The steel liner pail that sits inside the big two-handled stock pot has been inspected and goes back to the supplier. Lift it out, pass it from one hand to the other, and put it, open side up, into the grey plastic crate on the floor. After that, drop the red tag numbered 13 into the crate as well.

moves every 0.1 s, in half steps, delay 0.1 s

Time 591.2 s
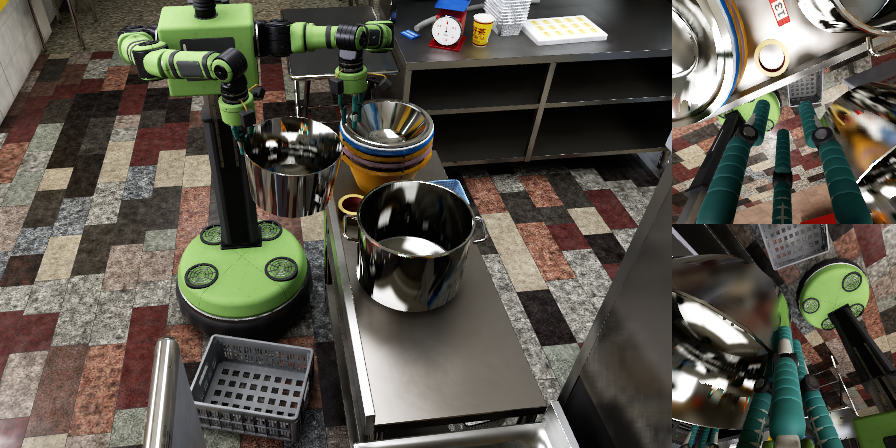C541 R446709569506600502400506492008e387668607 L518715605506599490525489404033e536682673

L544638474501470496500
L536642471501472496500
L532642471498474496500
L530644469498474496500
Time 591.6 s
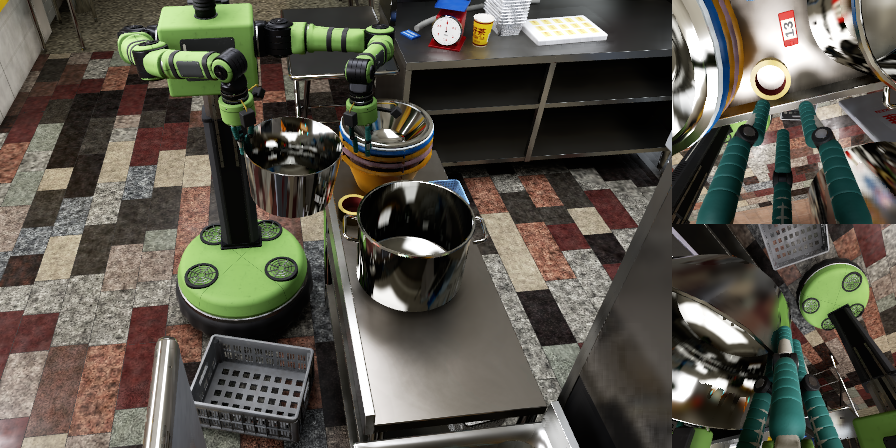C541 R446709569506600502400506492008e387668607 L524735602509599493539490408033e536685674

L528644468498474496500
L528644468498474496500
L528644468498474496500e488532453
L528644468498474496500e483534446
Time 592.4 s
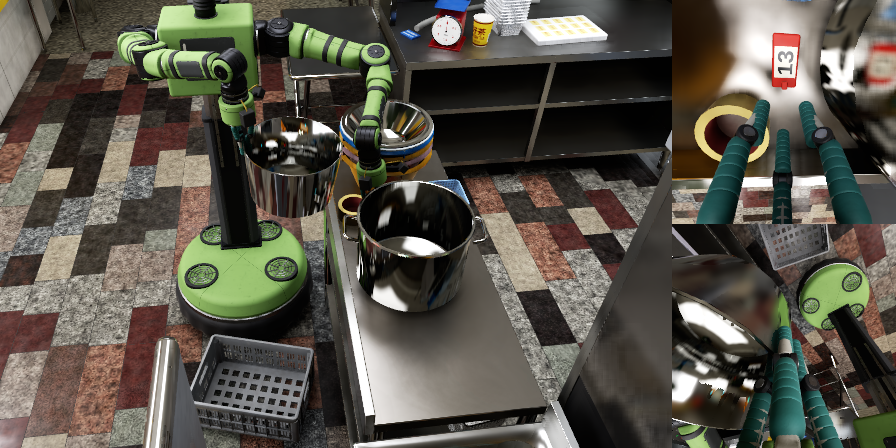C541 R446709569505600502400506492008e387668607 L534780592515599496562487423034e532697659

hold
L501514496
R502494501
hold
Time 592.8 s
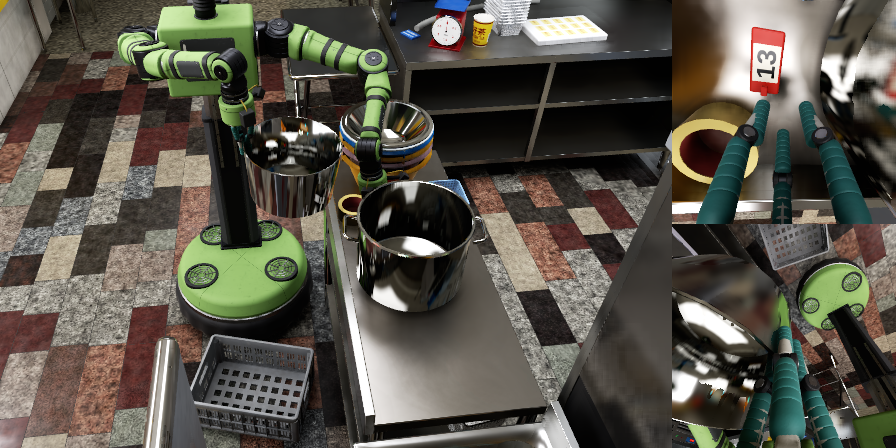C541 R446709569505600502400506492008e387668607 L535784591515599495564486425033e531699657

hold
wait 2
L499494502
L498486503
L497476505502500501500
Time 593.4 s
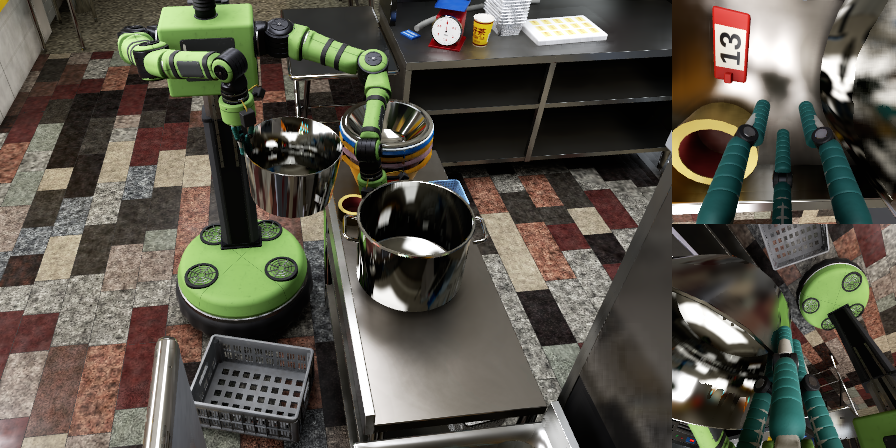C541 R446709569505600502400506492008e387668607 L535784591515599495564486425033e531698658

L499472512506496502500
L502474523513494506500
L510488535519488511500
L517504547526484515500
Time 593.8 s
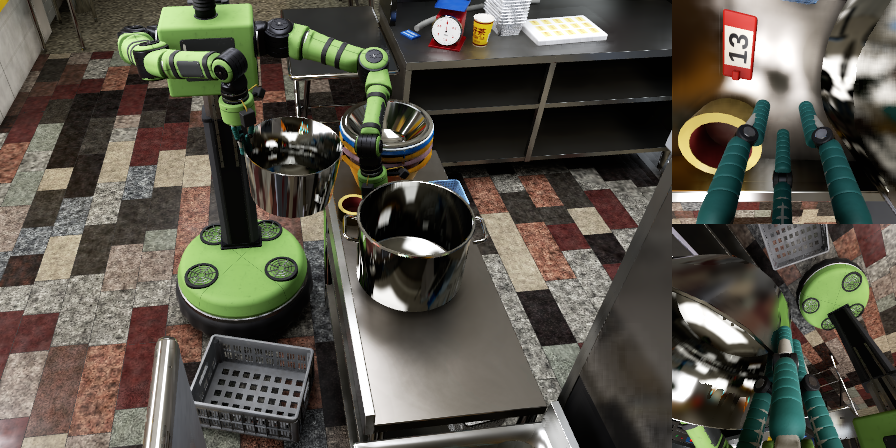C541 R446709569505600502400506492008e387668607 L535780592515599497565488425033e531697658

L519516551529482514500
L517522550529484514500
L514518540522488510500
L512514529516492508500
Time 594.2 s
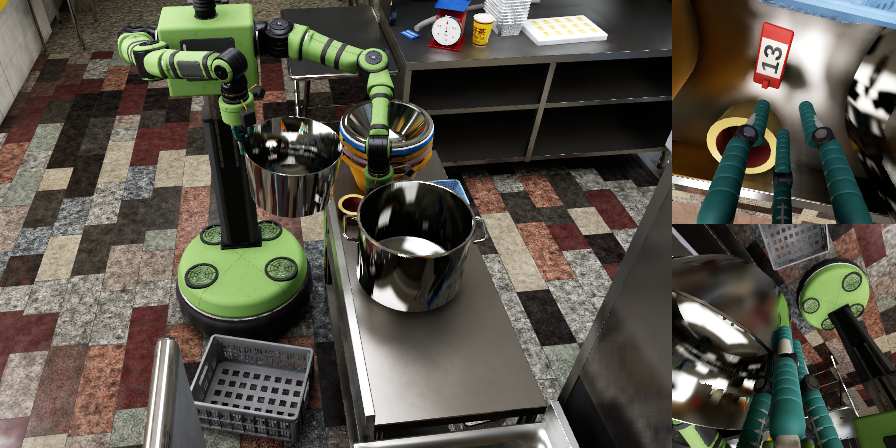C541 R446709569505600502400506492008e387668607 L538782600506599514573506432033e531699656

L505508518
hold
L501500503502498501500
hold
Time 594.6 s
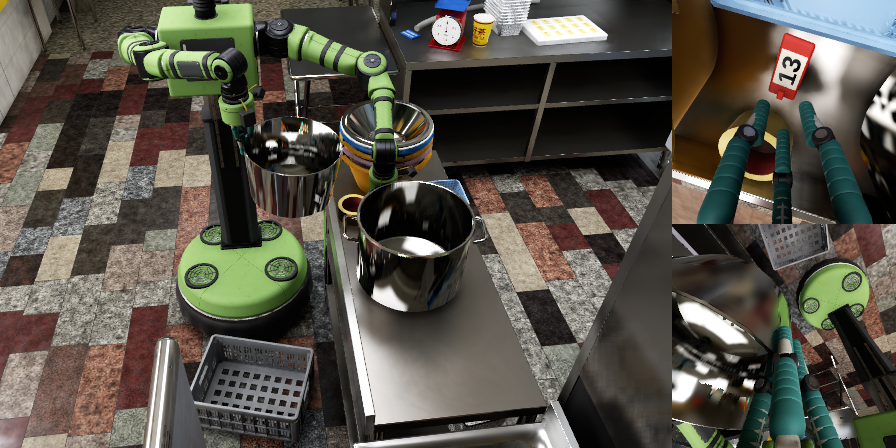C541 R446709569505600502400506492008e387668607 L539784603502598520574511434033e530700656

hold
hold
L499500502500500500492
hold
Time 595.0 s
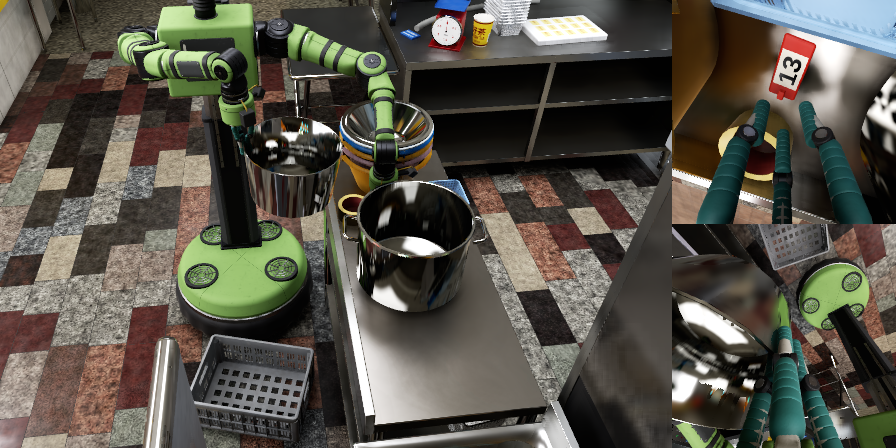C541 R446709569505600502400506492008e387668607 L539784603502598520574512434033e530700655

L501504503
L499508504
L501510506
L501512506
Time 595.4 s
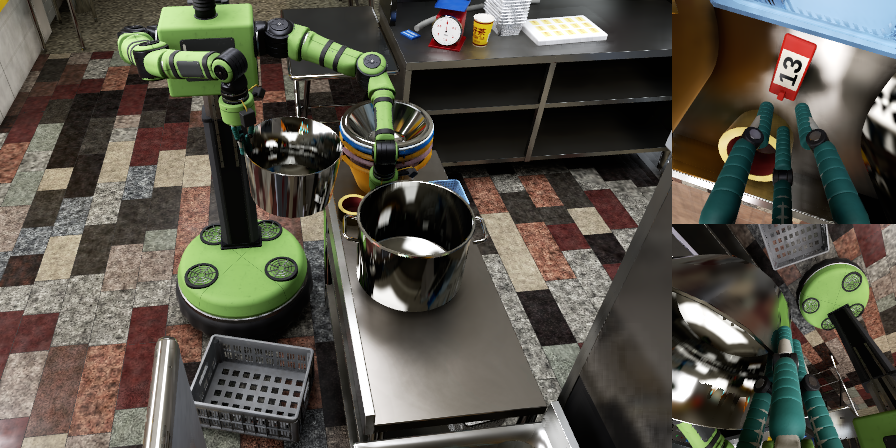C541 R446709569505600502400506492008e387668607 L539784603502598520574512434026e530700655

L501514506
L499514504
L499514504
L499514504
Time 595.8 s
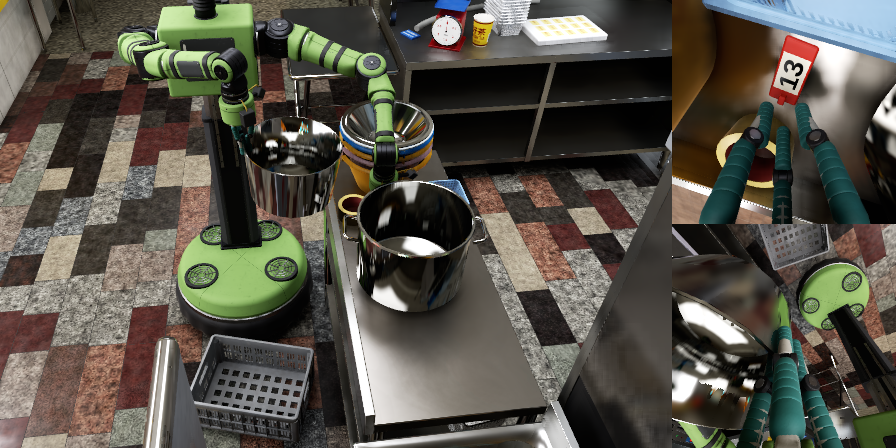C541 R446709569505600502400506492008e387668607 L539787604502598520574512434026e530701655

L499514504
L499514504
L499514504
L499514504
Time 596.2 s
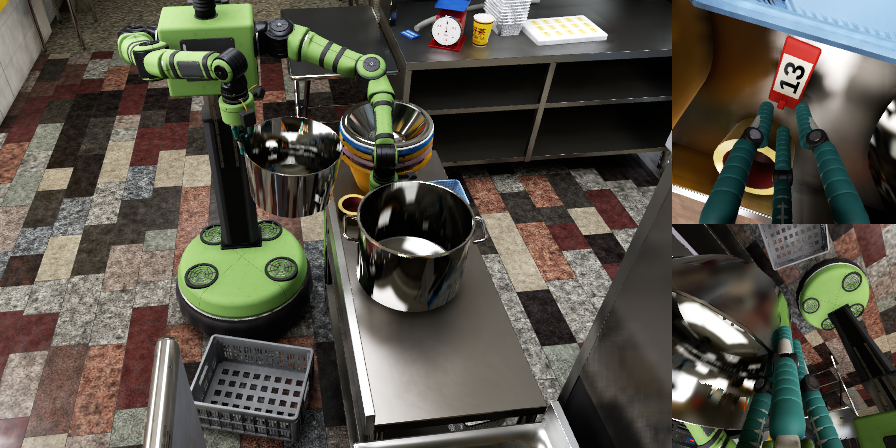C541 R446709569505600502400506492008e387668607 L539789604502598520574512434026e529702655

L501514503
L501512503
L501512503
L499512504
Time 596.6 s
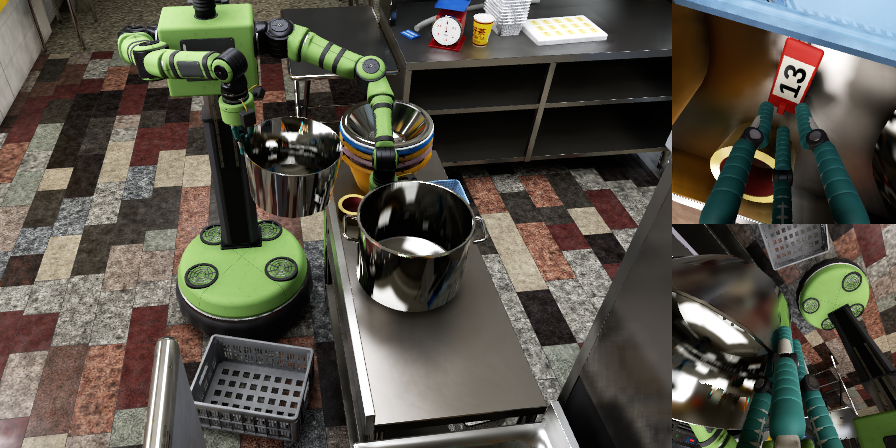C541 R446709569505600502400506492008e387668607 L539791605502598520574512434026e529703655

L499514504
L499512504
L501510503
R499500502500500500500 L499500502
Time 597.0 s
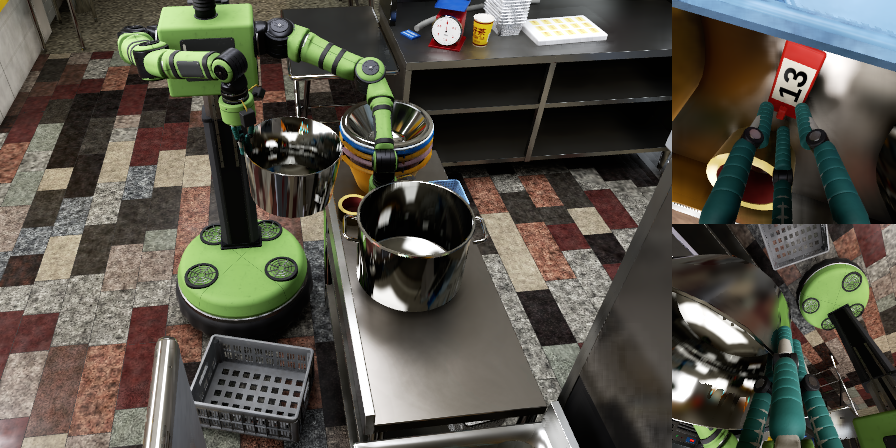C541 R446709569505600502400506492008e387668607 L539793605502598520574512434026e529704655

hold
hold
hold
hold
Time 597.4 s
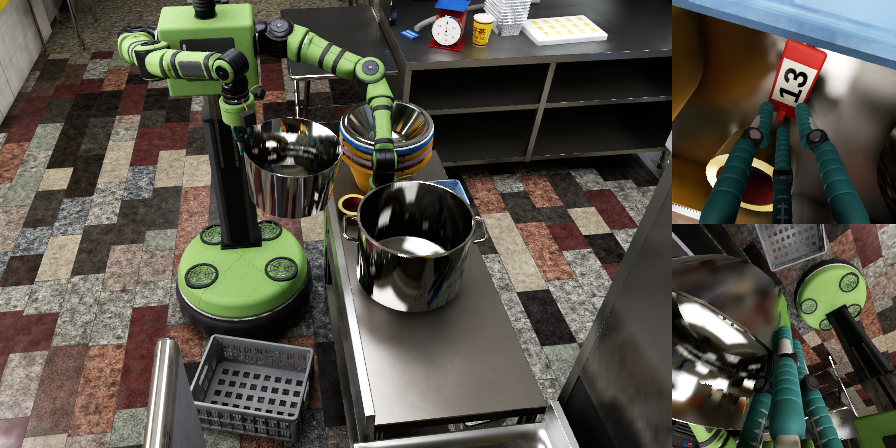C541 R446709569503600502400504492008e388668608 L539793605502598520574512434025e529704655

hold
L500498500500500500474
hold
hold
hold
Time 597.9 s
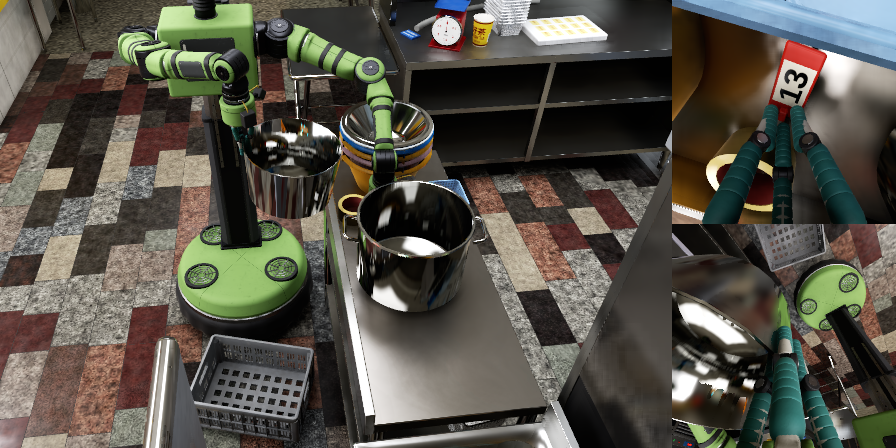C541 R446709569503600502400504492008e388668608 L539793605502598520574512434011e529704655

hold
hold
hold
hold
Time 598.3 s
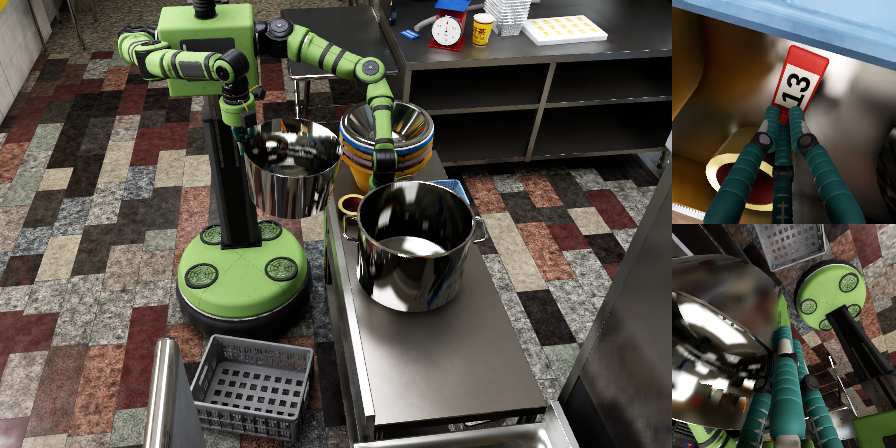C541 R446709569503600502400504492008e388668608 L539793605502598520574512434012e529704655

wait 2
R494500501499504494500 L499494502
R484510506499508494500 L499486502
R465528513497514493500 L498472499
R446544519498522492500 L496458495
R426562528498530489500 L493442493
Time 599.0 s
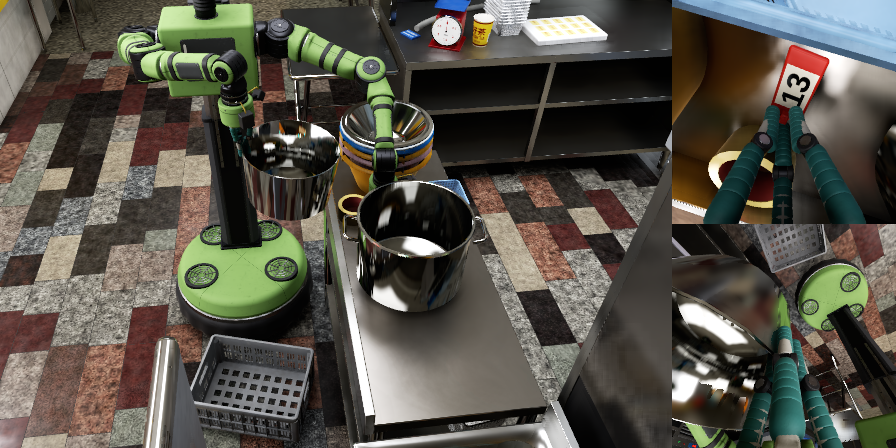C541 R443712570504600500400504497008e379670603 L539791605502598520574512434012e530702656

R412576535499536487500 L487428491500502500500
R403584541499540487500 L474422488500508500500
R402588546501542488500 L455424485499516502500
R404588547499542490500 L432434476496526502500
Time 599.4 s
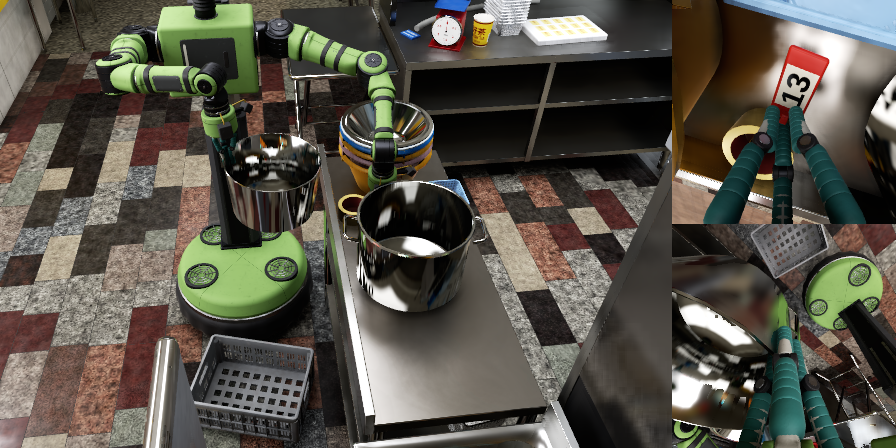C541 R430724574508600498402509517008e356677598 L537780603502598520573512433012e531698658

R406588543498542492500 L412446466495534504500
R409588543497540493500 L398456458494540506500
R410586541498540496500 L387462454494544506500e483488460
R413586541497540498500 L382464453494548506500e479488452
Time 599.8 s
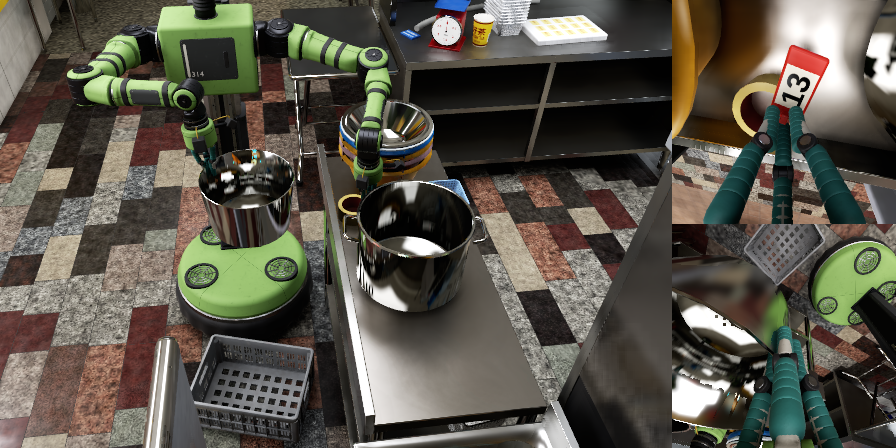C541 R417737580510599495407511536008e342682598 L526772599504598517562511422012e531697656

R416584540497540498500 L379464451494548506500
R425574537495536497500 L381466452495550504500
R437562533496530495500 L382468450493548503500
R456542523498522496500 L387470446493548503500
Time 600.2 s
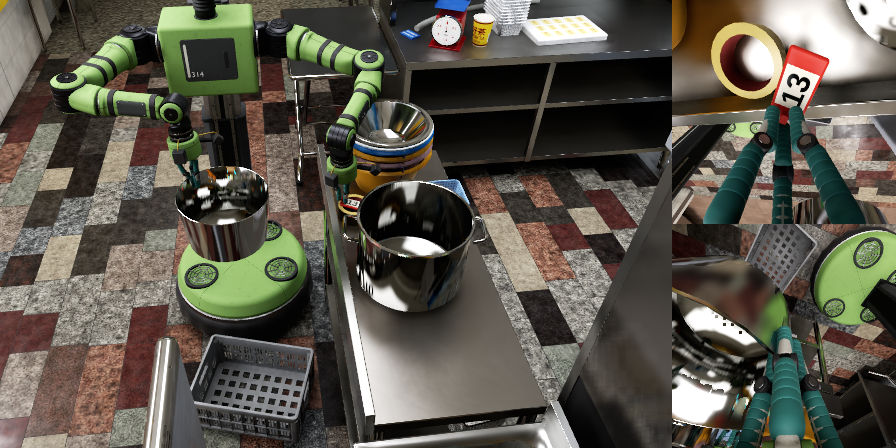C541 R403751586508599492418512555008e329689602 L507767591505599513540510409012e527695648

R471526514497514498500 L392476442493548503500
R486512507 L400484434493550503500
L410490426493550503500e436494426
L418496421494550501500e429496426
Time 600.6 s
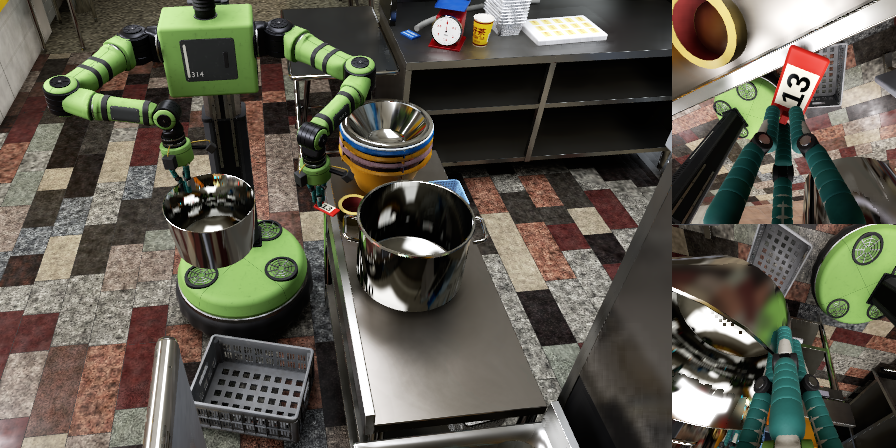C541 R397757589507599491424511564008e324692604 L488763580507600508511507401012e517695635

L423500417493548500500
L424502416494548498500
L425502414494548498500
L425502414494550498500
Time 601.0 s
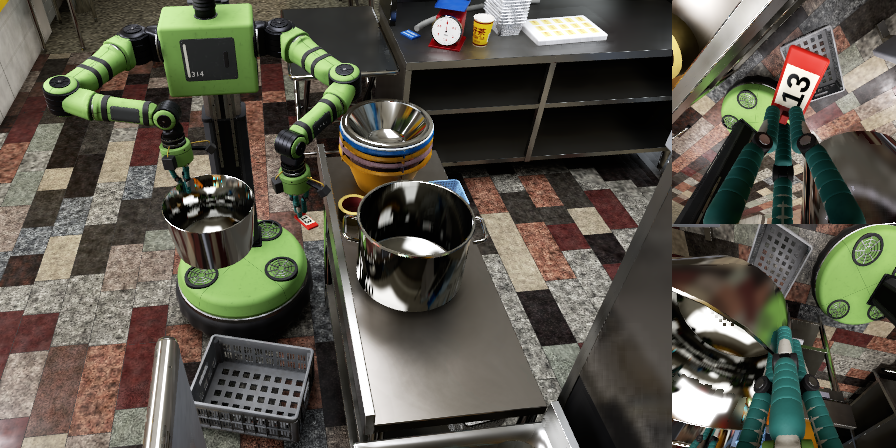C541 R397757589507599491424511564008e324692604 L476763567508600503484504401012e505695624

R500496500 L427502415494548498500
L432502421494546498500
L440500431495540497500
L455500448495530497500
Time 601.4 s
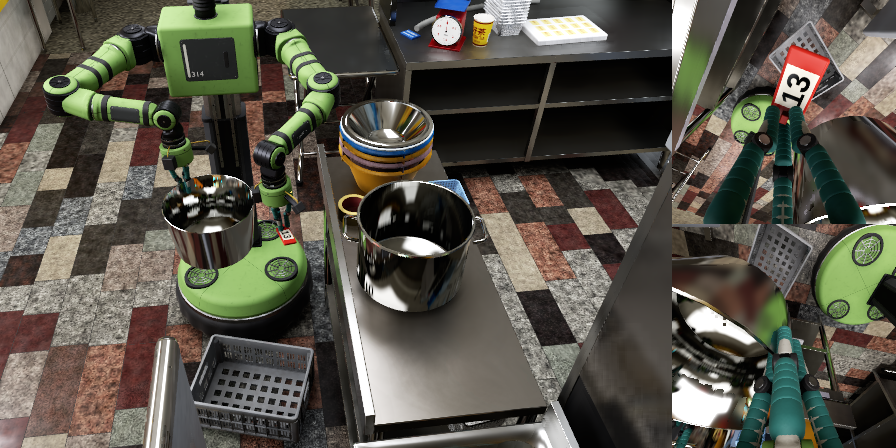C541 R397757589507599491424511563008e324692604 L465763554509600499459502409012e490696616

L468500465497520498500
L483500482
L491498492498506499500
L497498498
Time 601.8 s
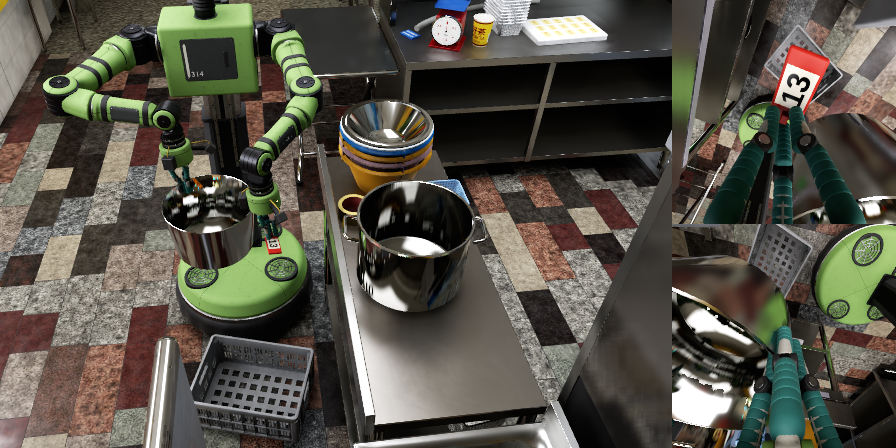C541 R397757589507599491424511564008e324692604 L460763548510599496449502414012e483697613

hold
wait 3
R502494501
R503492499
hold
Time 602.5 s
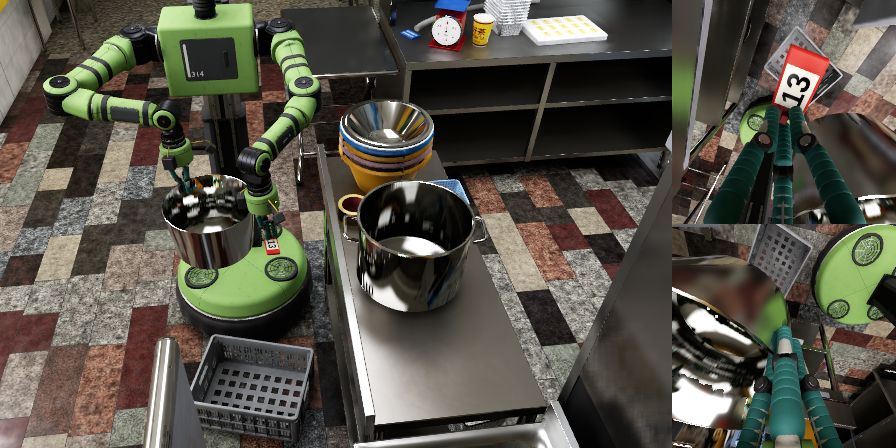C541 R397757589507599491424511564008e324692604 L459763548510599496449502414012e483697613

hold
R500494500
hold
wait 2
Le501518503
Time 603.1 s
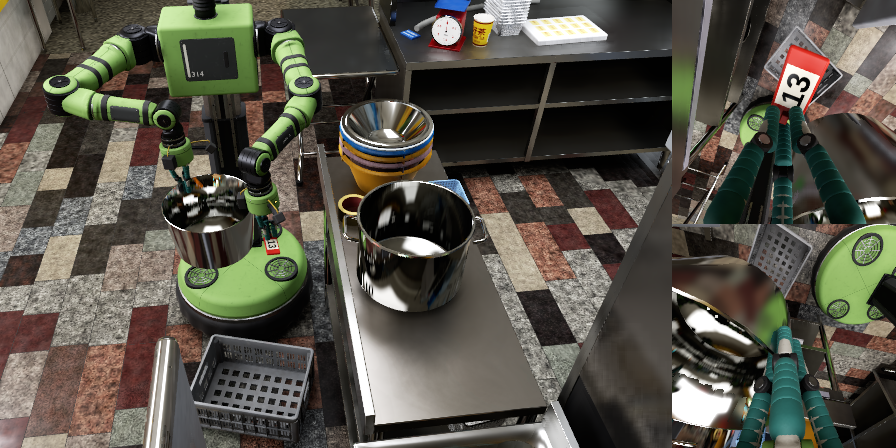C541 R397757589507599491424511564008e324692604 L459763548510599496449502414012e483697613

Le499532504
Le497544505
Le493550507
Le488548507
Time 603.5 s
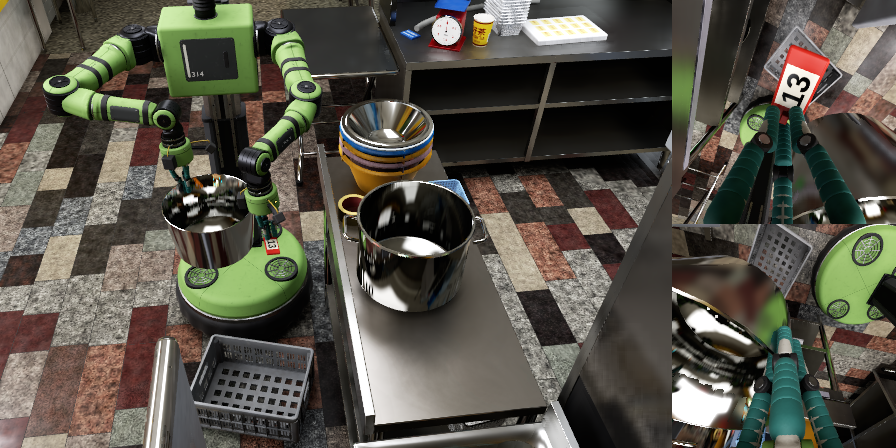C541 R397757589507599491424511564008e324692604 L459763548510599496448501414012e483702614

Le486546507
Le484544506
Le481542507
Le477542506
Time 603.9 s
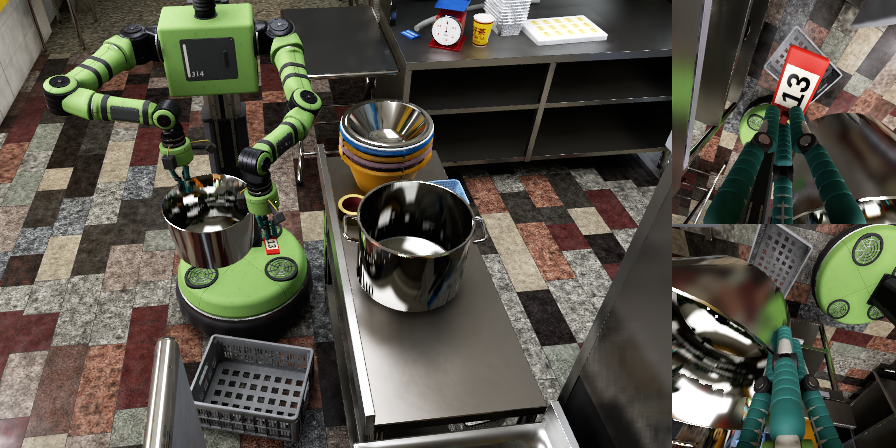C541 R397757589507599491424511564008e324692604 L459763548510599496449501414012e480709615

Le474540507
Le469538506
Le467536507
hold
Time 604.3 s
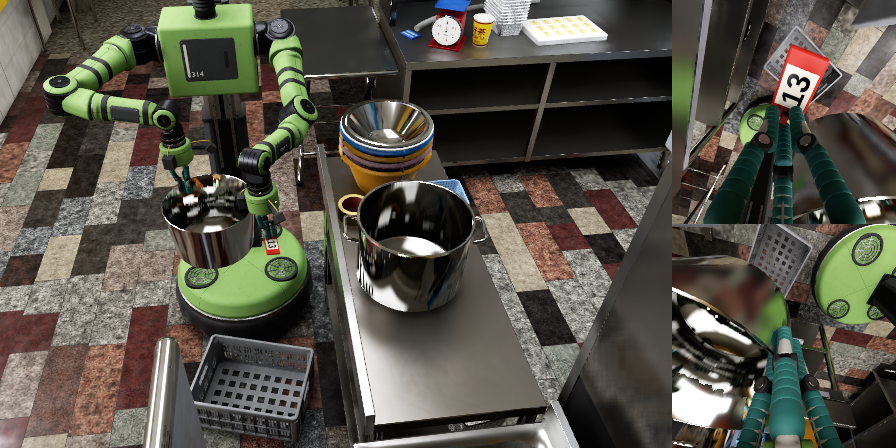C541 R397757589507599491424511564008e324692604 L459763548510599496449501414012e477714616

Le481520504
hold
hold
hold
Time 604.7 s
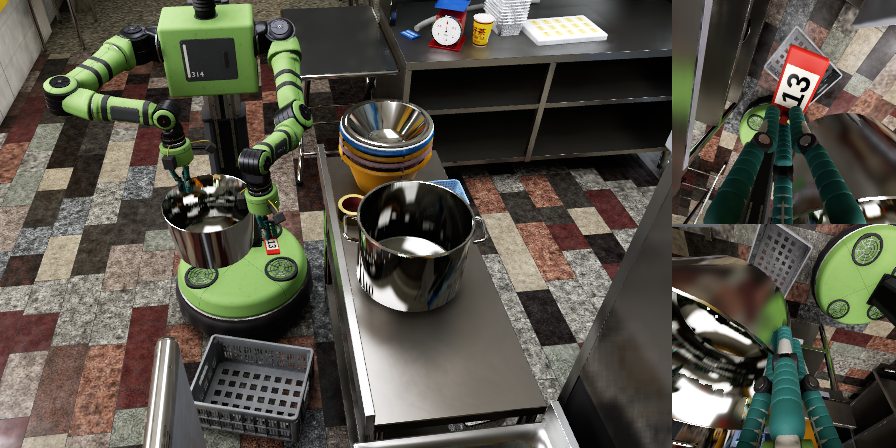C541 R397757589507599491424511564008e324692604 L459763548510599496449501414012e474718617

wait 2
R500498500 L500502500
R500504500e493504503 L500508500e500508500
R500514500e493514503 L500518500e500516500
R500524500e493524503 L501528503e500530500
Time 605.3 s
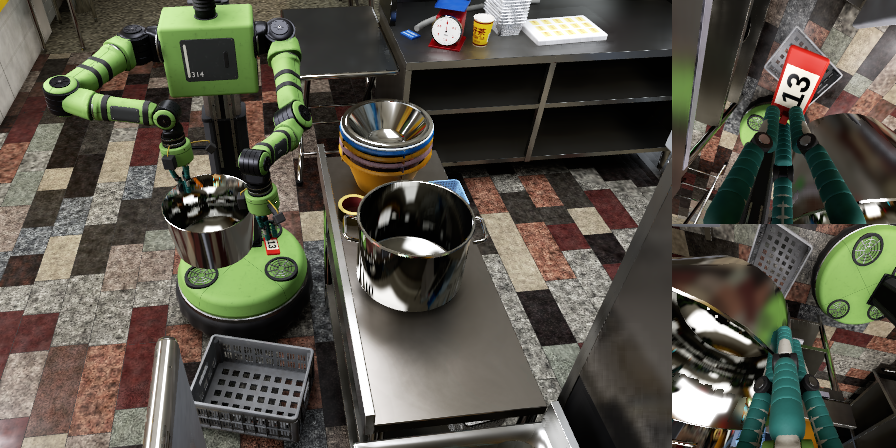C541 R397758589507599491424512563008e324693604 L459764548510599496449501414012e473719617

R500534500e493538503 L502538501e500540500
R502546501e493548503 L502548501e500550500
R502556501e493558503 L500558500e500556500
R502564501e493564503 L499568502e499562502
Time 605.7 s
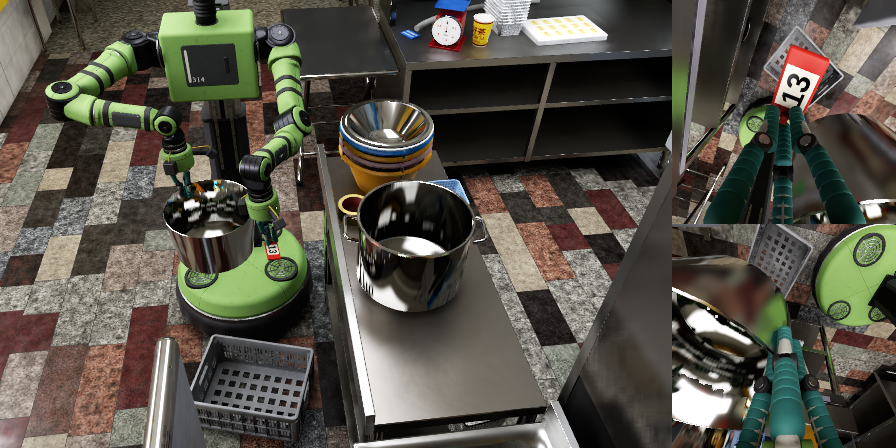C541 R397763589507599491424512564008e324697604 L460769548510599496449502414012e473723617

R500564500e492562504 L499568502e499560502
R500556500e492556504 L499560502e499558502
R500554500e492556504 L500556500e500556500
R500552500e492556504 L500556500e500558500
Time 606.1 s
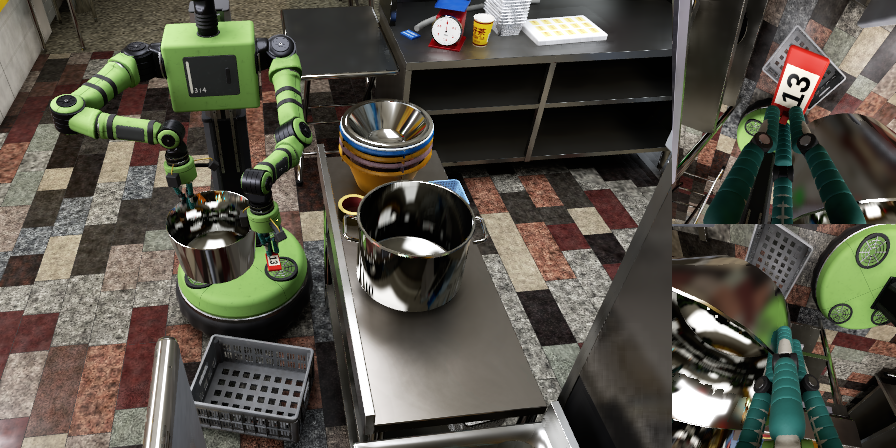C541 R397774589507599491424511564008e324709604 L459781548510599496449502414012e473735617

R500554500e492558504 L500558500e500560500
R500556500e492560504 L500560500e500560500
R500554500e492558504 L500556500e500558500
R500554500e493558503 L499556502e500558500
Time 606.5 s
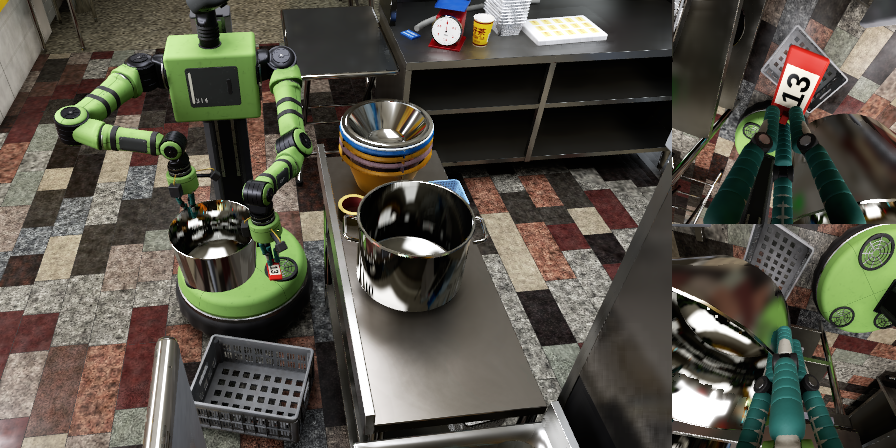C541 R397784589507599491424511563008e324718604 L460790548510599496449501414012e473744617

R502552501e493556503 L499554502e500558500
R502554501e493558503 L499558502e500560500
R503556499e493560503 L502560501e500560500
R501554498e492558504 L502560501e500558500
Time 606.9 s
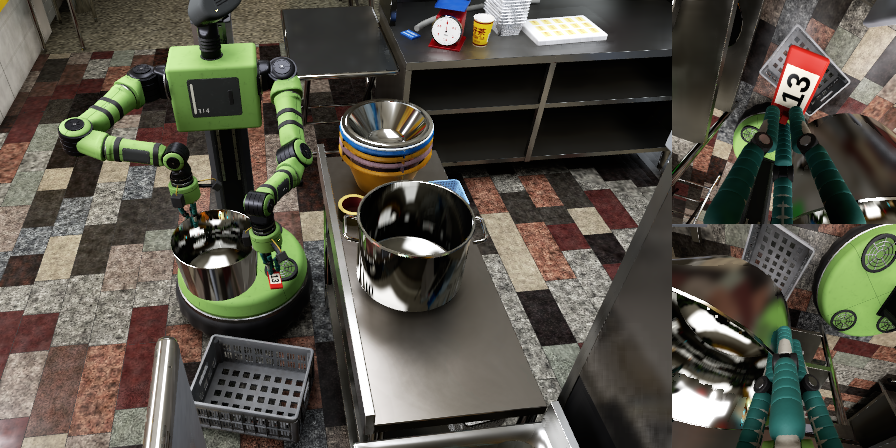C541 R397793589507599491424511564008e324728604 L459799548510599496449501414012e473753617

R501550498e492554504 L502554501e500554500
R500546500e492552504 L499550502e500552500
R500546500e492550504 L499548502e500552500
R500546500e492552504 L499550502e500552500
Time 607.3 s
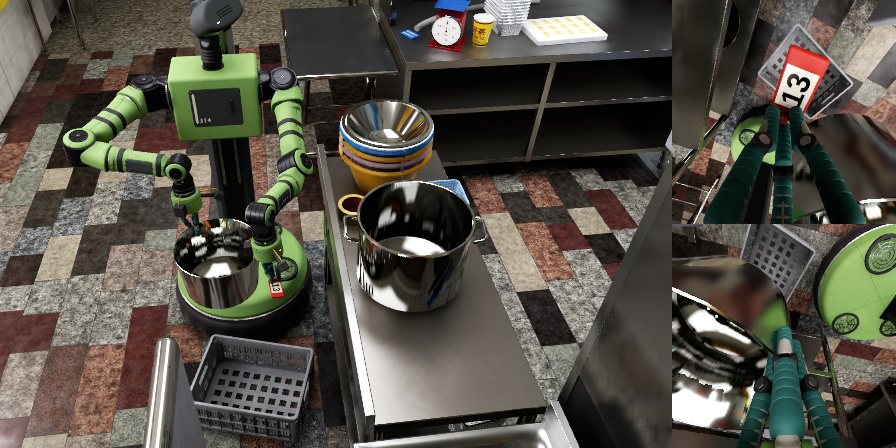C541 R397800589507599491424511564008e324734604 L460807548510599496449502414012e473760617

R500548500e492550504 L500550500e500552500
R500550500e492552504 L500554500e500554500
R500552500e492554504 L500554500e500556500
R500552500e492556504 L500556500e500556500
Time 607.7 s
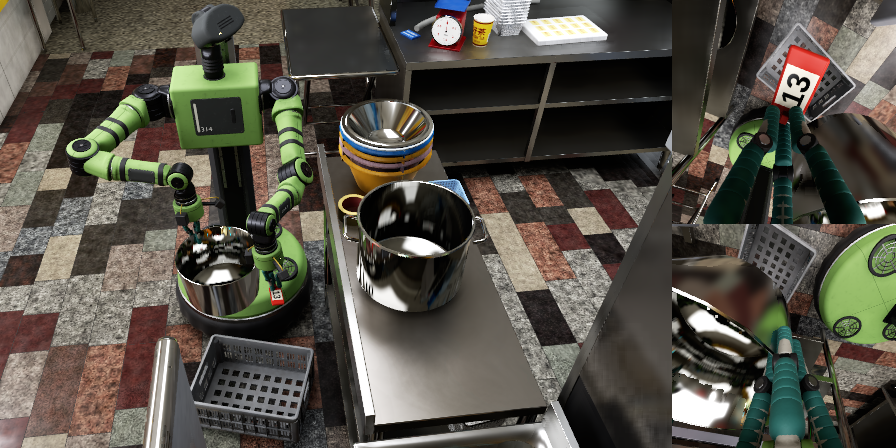C541 R397810589507599491424511564008e324744604 L460816548510599496449502414012e473770617

R500550500e492556504 L499554502e500556500
R500548500e492554504 L499552502e500554500
R502548501e492552504 L499552502e500554500
R502550501e493554503 L502554501e500554500
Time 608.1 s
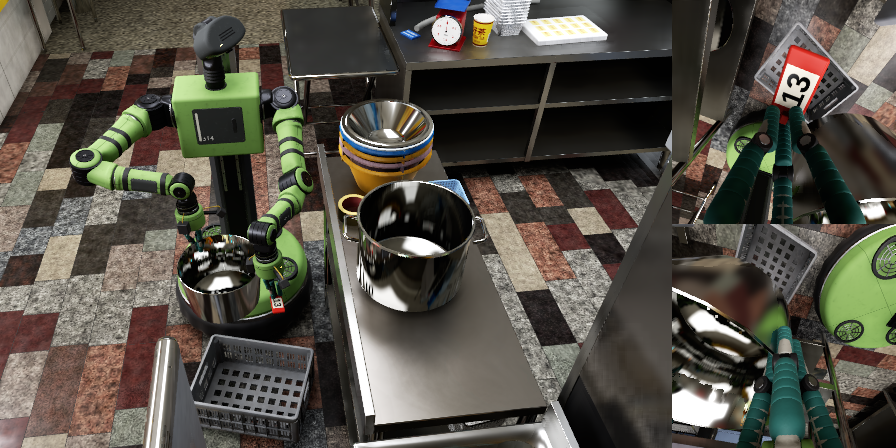C541 R397817589507599491424511564008e324751604 L459823548510599496449501414012e473777617

R502548501e493552503 L502552501e500554500
R500548500e493552503 L500552500e501552498
R500546500e492552504 L500550500e501554498
R500542500e491550503 L500544500e501554498
